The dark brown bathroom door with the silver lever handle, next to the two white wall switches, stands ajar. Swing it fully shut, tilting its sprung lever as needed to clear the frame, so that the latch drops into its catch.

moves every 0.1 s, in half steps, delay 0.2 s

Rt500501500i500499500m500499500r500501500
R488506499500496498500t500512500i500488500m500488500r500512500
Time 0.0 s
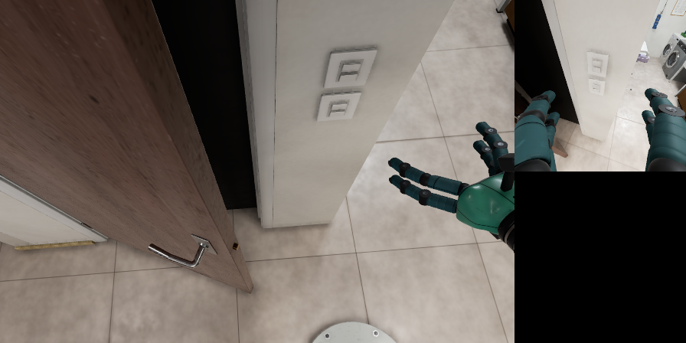C567 R564637314471547584593492537126t518426647i518574647m482574647r482426647e592568197

R468514501498492496500
R442528500497486492500t500510499i500490499m500490499r500510499
R419540496497480490500t500506499i500490499m500490499r500510499
R408548490495476486500t500506500i500489500m500489500r500511500
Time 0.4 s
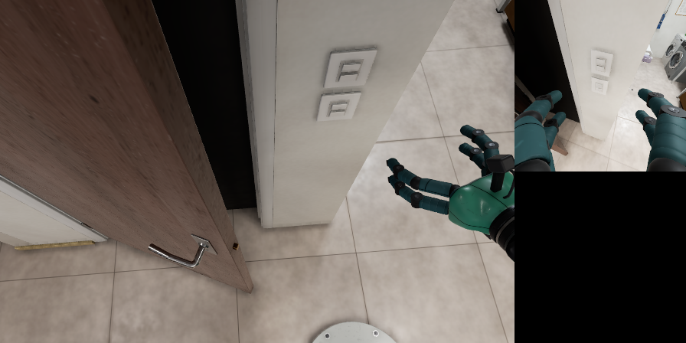C567 R558639314468548581590490542107t518438647i518561647m482561647r482439647e593567201

R406552486497476486500t500506500i500488500m500488500r500512500
R406552482499478486500t500506500i500488500m500488500r500512500
R407554480498480484500t500507500i500488500m500488500r500512500
R407554474500482484500t500508500i500488500m500488500r500512500
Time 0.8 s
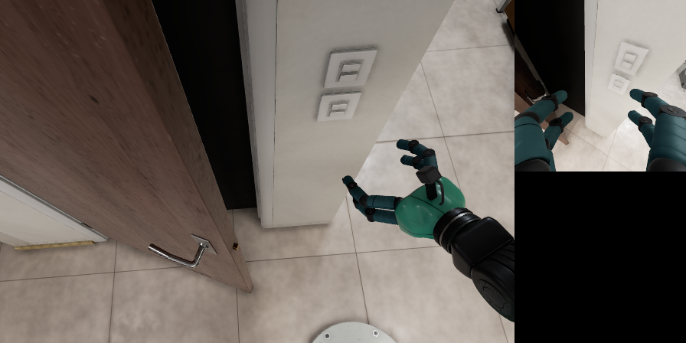C567 R539650311460554574581483556085t518446646i518547647m482547647r482453647e590566214

R408554465504484483500t500509500i500488500m500488500r500512500
R411554457506486483500t500509500i500495500m500495500r500505500
R418552450506488481500t500509500i500495500m500495500r500505500
R424550444506490481500t500512500i500496500m500496500r500504500
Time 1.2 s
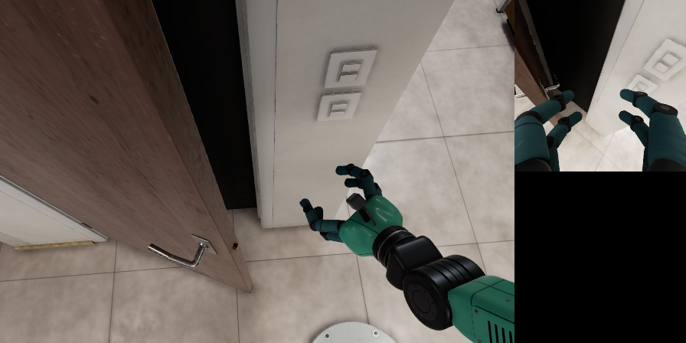C567 R520661304459557571572472564062t518457646i518535647m482535647r482465647e580567226

R427548435508492481500t500504500i500491499m500491499r500509499
R430548429510494479500t500515497i500474493m500474493r500526493
R432548425510494477500t500505499i500493499m500493499r500507499
R432546425511496475500t500501501i500508502m500508502r500492502
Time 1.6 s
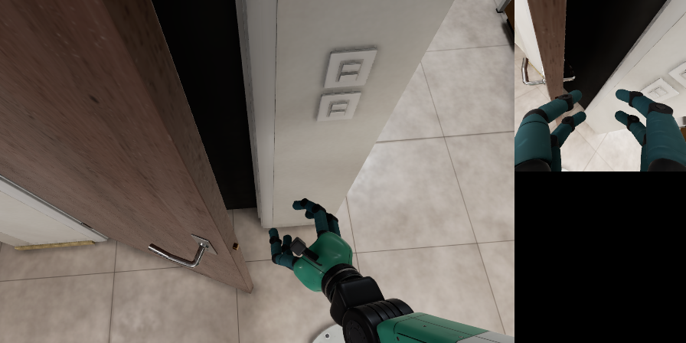C567 R505671292464559572563458565039t518468646i518523645m482523645r482477645e564570229

R432546429513498474500
R428548431513498474500
R423548438513498474500
R416548448513498474500
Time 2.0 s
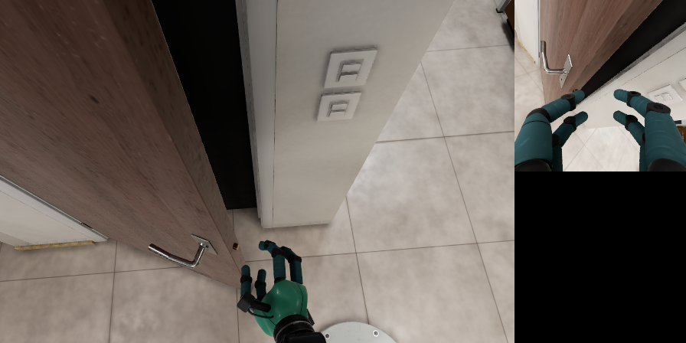C567 R491681277473558577553442562045t518469647i518530647m482530647r482470647e543578223

R409548459513498474500
R405546474512498477500
R400544486510496479500
R399542499510496479500
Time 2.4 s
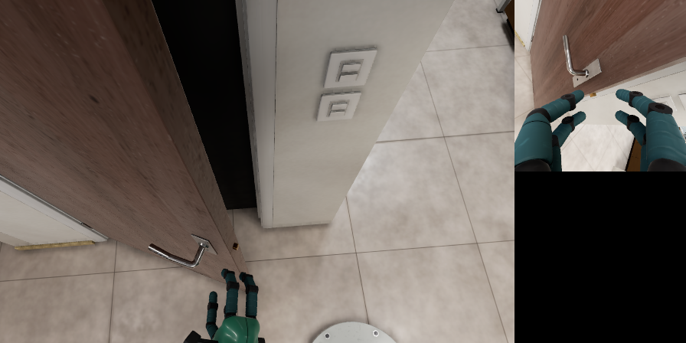C567 R473691268483554582540428556046t518469647i518531647m482531647r482469647e523592217

R396540509508496479500
R407536516506496481500
R421530518506496483500
R442522518505496487500
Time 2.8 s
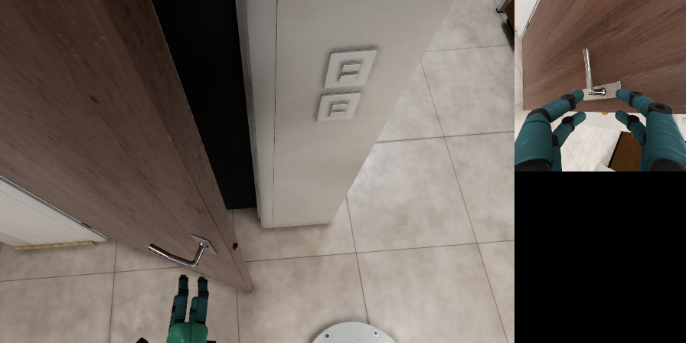C567 R453699269489552585527419553046t518469647i518531647m482531647r482469647e508609216

R455516515503496492500
R473508511502496496500
R488504505502498498500
hold
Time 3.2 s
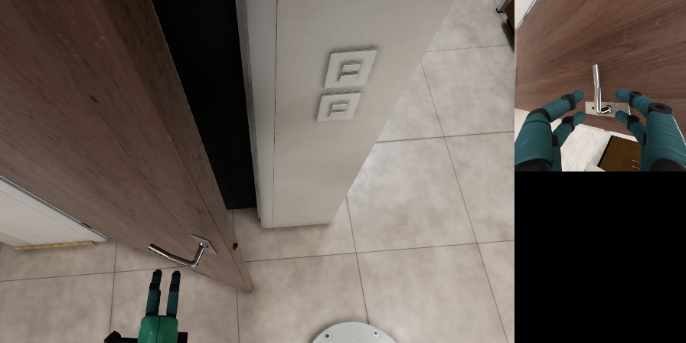C567 R443703272491550586520416551046t518469647i518531647m482531647r482469647e502618218

hold
R498502502
R494514519
R490526539t500506500i500494500m500494500r500506500
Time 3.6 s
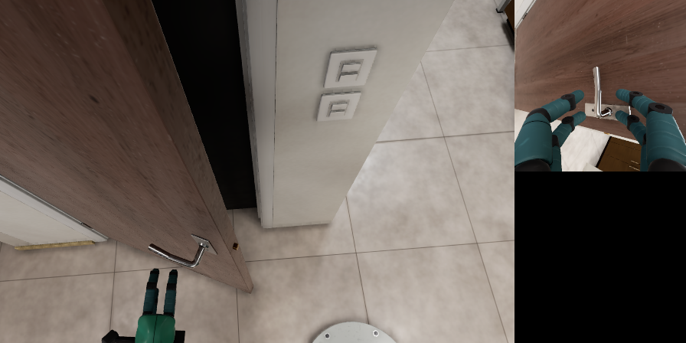C567 R443703273491550586520416551046t518469647i518531647m482531647r482469647e502619218

R485534552
R486536554t500506500i500494500m500494500r500506500
R485530548t500506500i500494500m500494500r500506500
R488522539t500506500i500494500m500494500r500506500
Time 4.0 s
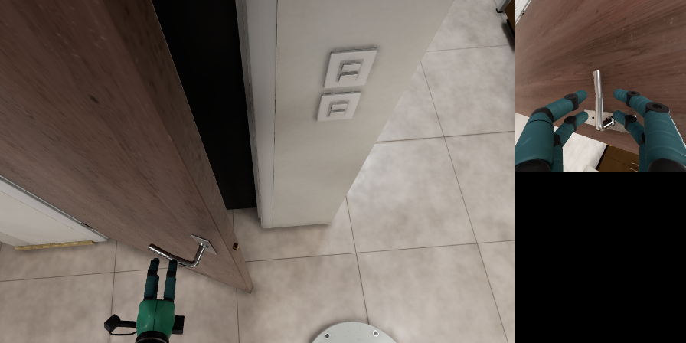C567 R440709282492550586520416551034t518475647i518526647m482526647r482474647e499625224

R493514527t500506500i500494500m500494500r500506500
R496508517t500506500i500494500m500494500r500506500
Rt500506500i500494500m500494500r500506500
Rt500506500i500494500m500494500r500506500
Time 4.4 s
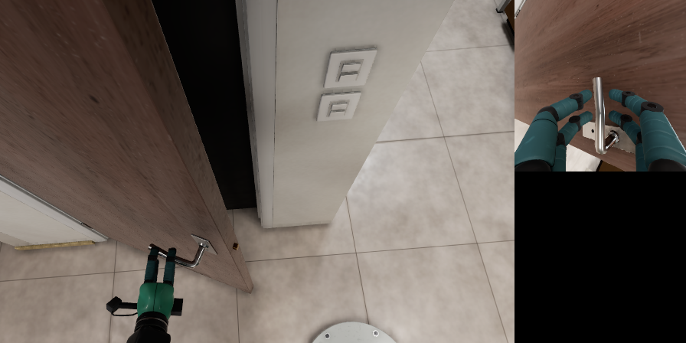C567 R438713288491550586520416551020t518483647i518519647m482519647r482481647e498629228

Rt500506500i500494500m500494500r500506500
R500500500t500506500i500494500m500494500r500506500
Rt500506499i500494499m500499499r500501499
Rt500506500i500494500m500499499
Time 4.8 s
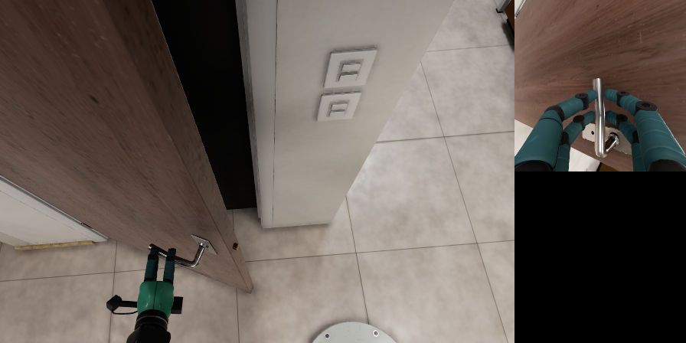C567 R438713288491550586520416551005t518490647i518512647m482513648r482486648e498630228

Ri500494500
Rt500510494i500485492m500481492r500520492
Rt500519488i500473483m500468483r500531484
Rt500523485i500469478m500463478r500536479
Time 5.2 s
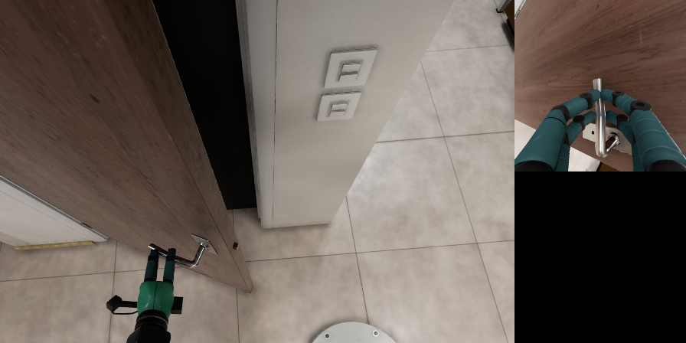C567 R438713288491550586519416551000t519494646i518506646m482513647r482488646e498630228

hold
R502502504498500496500t500521487
R505506512497498490500i500471480
R511512527494496481500t500523485i500469478m500463476r500536477
R518518540491494471500t500525483i500465474m500460472r500540473
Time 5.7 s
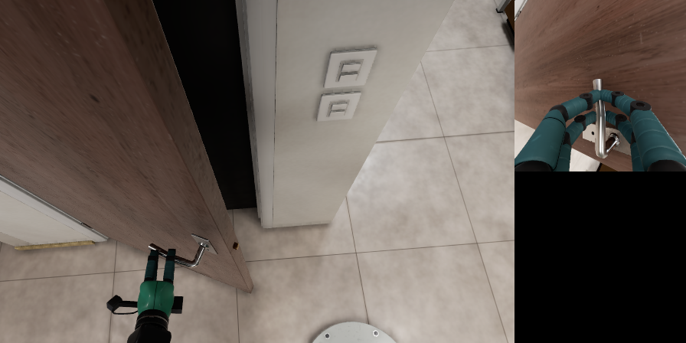C567 R438713289491551586518416552000t519495646i518505645m482512647r482488646e498629228

R524522552488494465500t499528481i500462470m500457469r500544469
R526524558488492463500t499529480i500460468m500455466r500545467
R528522559490490463500
R531520563490490465500t499526482i500464472m500458470r500541471
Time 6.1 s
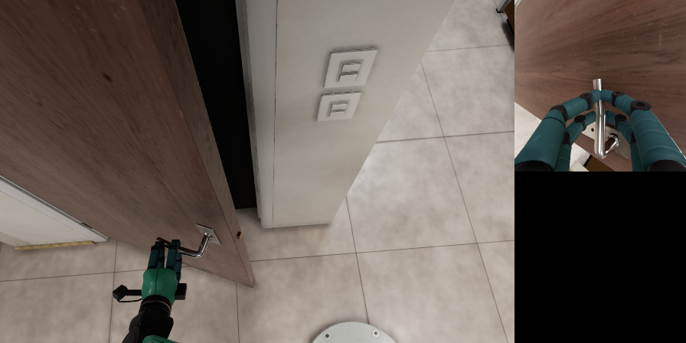C567 R442717296497557582499418557000t519496645i518505645m482512647r482489646e499631235

R534520573492490465500t499528480i500460468m500455466r500545467
R537518585492488467500
R538516595495486470500
R537512601497484476500
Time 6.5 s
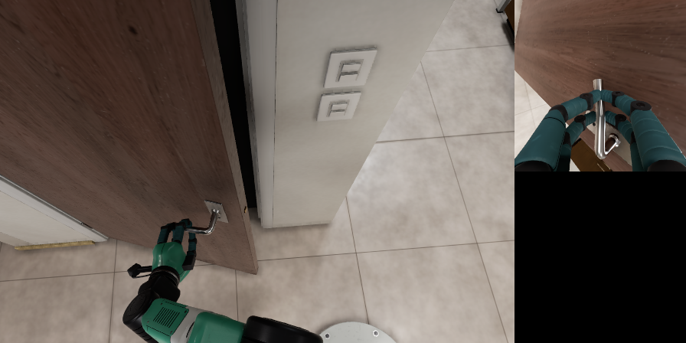C567 R448721310505563578474425561000t519496645i518505645m482512647r482489646e500634245

R533508603500484484500
R527502606501484492500
R523500602502484496500
R520500592502486498500
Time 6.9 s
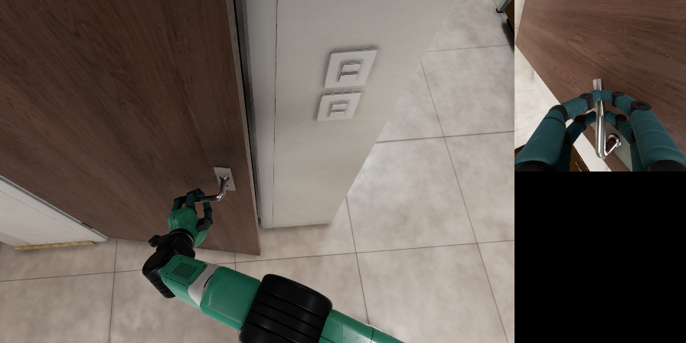C567 R454724330503564577457431559000t519496645i518505645m482512647r482489646e505635258

R515498583502488498500
R512498571502490498500
R510498561502490500500
R509498551502492500500
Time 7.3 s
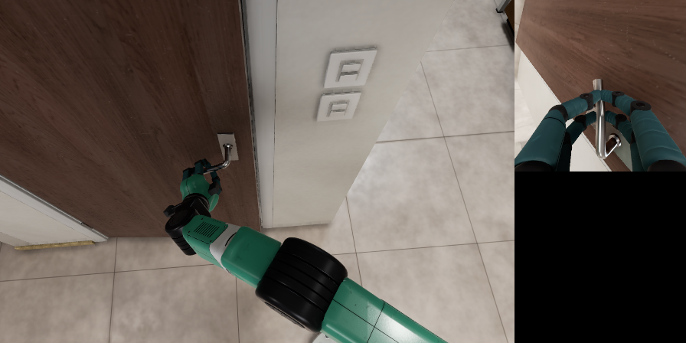C567 R456724348495564577450432554000t519496645i518505645m482512647r482489646e510638269

R508498539502496498500
R507498529502498498500
R506496521
hold
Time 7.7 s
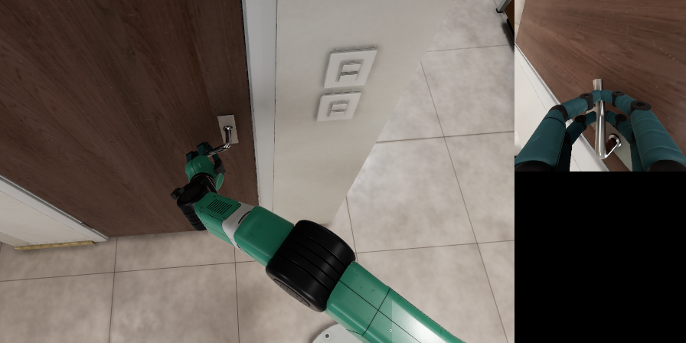C567 R457724357490564576447432551000t519496645i518505645m482512647r482489646e513640273

hold
R503492514503504510500
R501486506502506522500
R500480504501506530500
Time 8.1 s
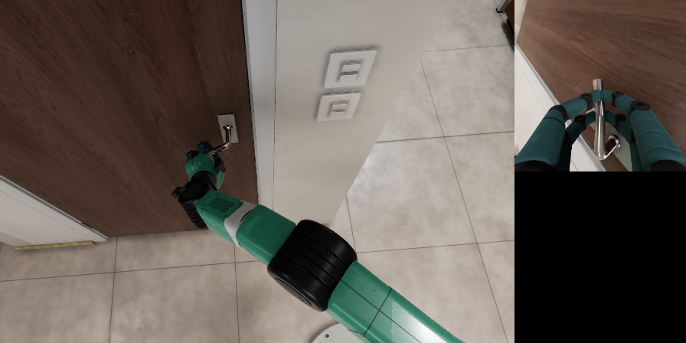C567 R456724357489564576447432550000t519496645i518505645m482511646r482489646e513639273

R501476506500504536500
R501474506498502538500
R503474506498502538500
R505476506498504538500r500545466
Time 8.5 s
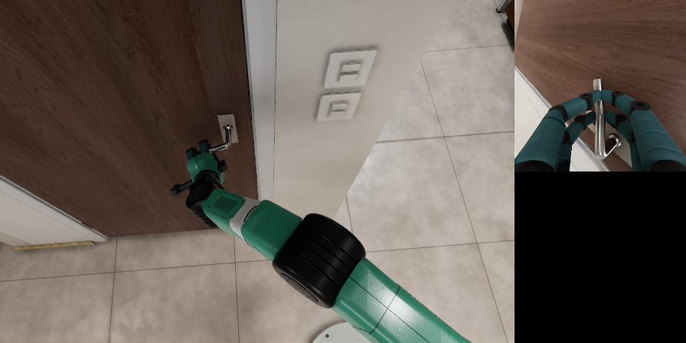C567 R455720357476561575464422552000t519496645i518505645m482511646r482489646e517632274

R505474506498504538500
R507478505498504534500
R507482505499502528500
R506488501500504518500
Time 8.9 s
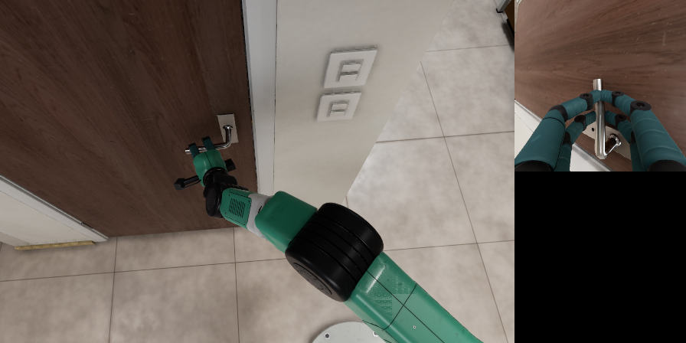C567 R454715357460555574486417554000t519496645i518505645m482511646r482489646e520627276

R506494495
R505498489
R505498485500506498500
R505498487
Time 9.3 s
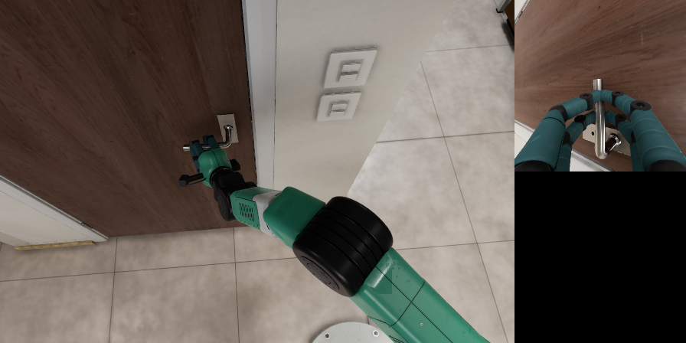C567 R454713357455550574495416554000t519496645i518505645m482511647r482489646e521626276

hold
hold
Rt500525484i500464473m500458470r500541471
Rt500509493i500482488m500476485r500524486
Rt500490500i500506499m500500497r500500497
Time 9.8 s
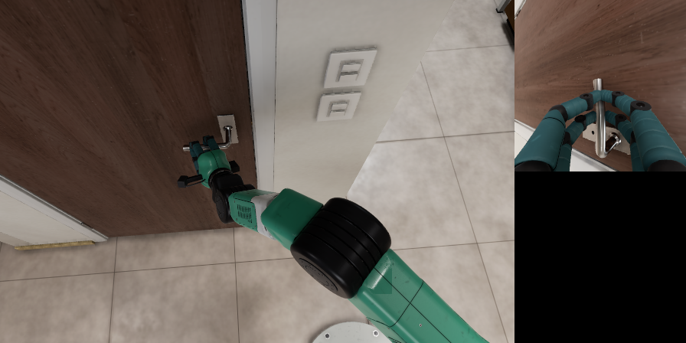C567 R454713356456550574496416554000t519496645i518505645m482512647r482489647e521626276

Rt500483502i500516502m500509500r500490500
R503498490i500516503m500508500r500489501
R499498494500500500500t500492502m500507500r500490502
Rm500503500r500496501
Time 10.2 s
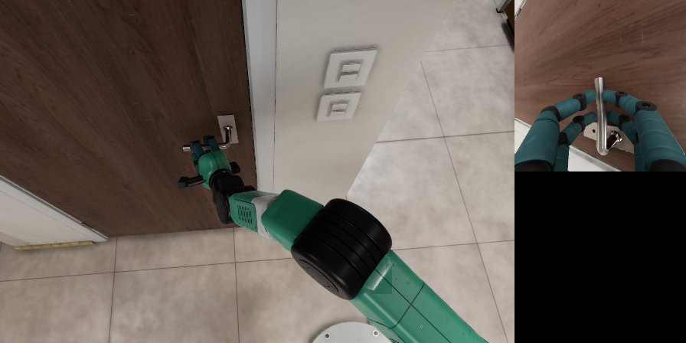C567 R455713355457551575496416555019t519481646i518517646m482519647r482482646e521625275

Rm500500499r500499500
R503496494t500488500i500512500m500510500r500489500
R508492485t500478500i500522500m500521500r500479500
R515482472i500520500
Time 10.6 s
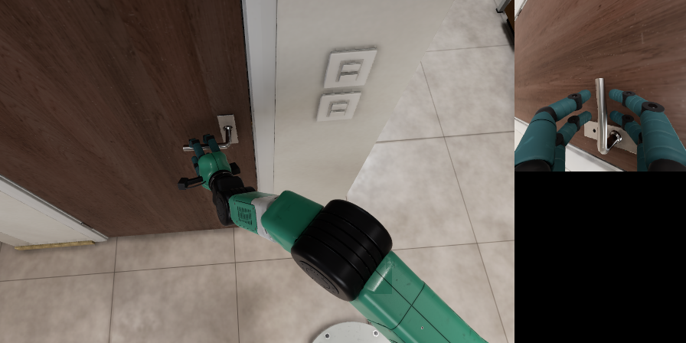C567 R455713355457551574496416555031t519476647i518523647m482524646r482476647e521625275

R525470455
R534458442
R539454434
R537456434
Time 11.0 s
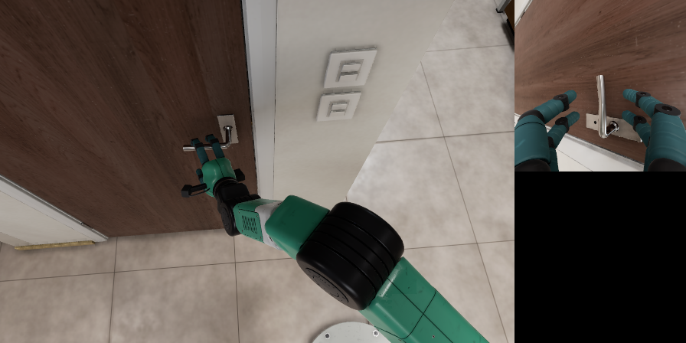C567 R460707346457551575496416554069t519458647i518542647m482542647r482458647e523615270

R534460440
R527470453
R519480468
R510488483
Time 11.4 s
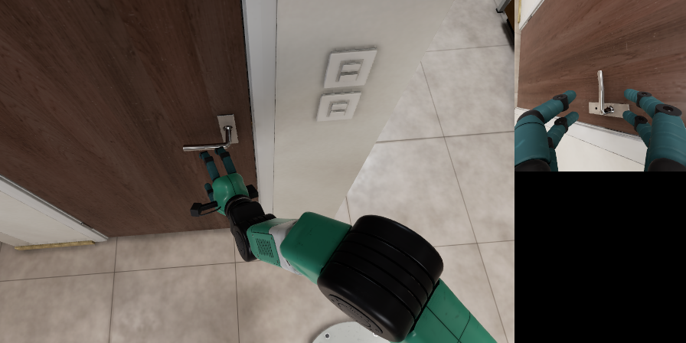C567 R467699334456551574496416554069t519457647i518543647m482543647r482457647e527604263

R505494493
hold
hold
hold
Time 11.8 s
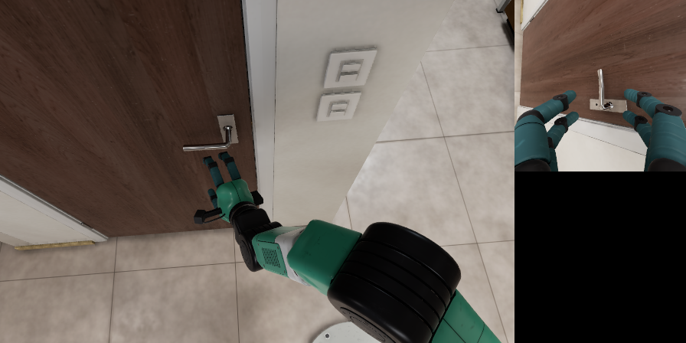C567 R468697331457551575496416555069t519457647i518543647m482543647r482457647e528601261

hold
hold
hold
hold
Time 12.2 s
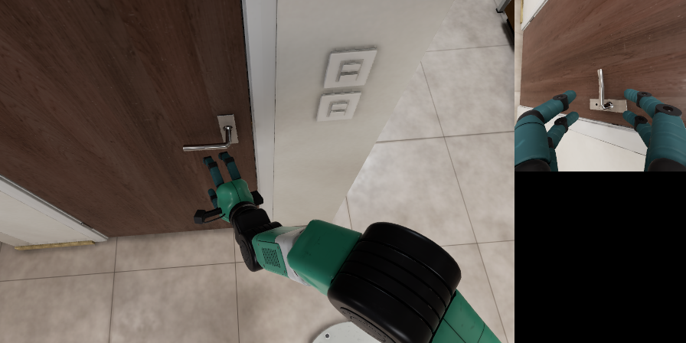C567 R468697331457551575496416555069t519457647i518543647m482543647r482457647e528601261

hold
hold
hold
hold
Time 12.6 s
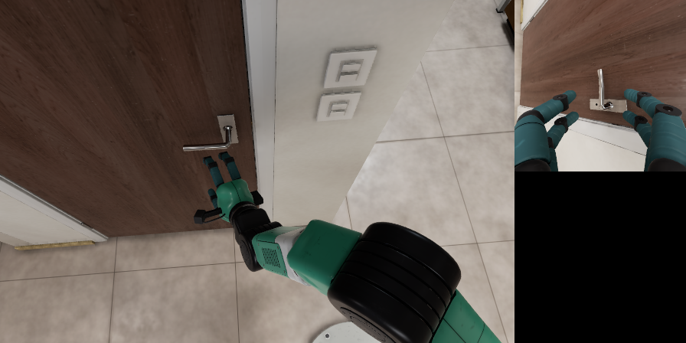C567 R468697331457551575496416555069t519457647i518543647m482543647r482457647e528601261

done
